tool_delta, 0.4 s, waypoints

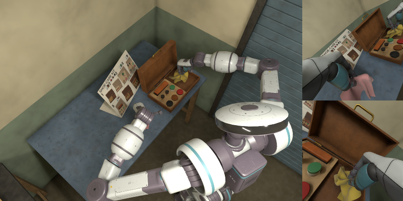R 237 1509 1181, -1 100 0, -77 -1 64, 0, tips 22 49 153, 31 64 155, 5 58 153. L -70 1389 724, 0 100 0, 43 0 -90, 0, tips 20 -46 154, 30 -64 155, 7 -62 153. Base. Camera 1608, 0 85 52, 100 0 0

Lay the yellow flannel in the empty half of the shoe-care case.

R499453543500500500500t503531486i497477489m502494497 L500500500t505466485i498523490m500508496 B500500500
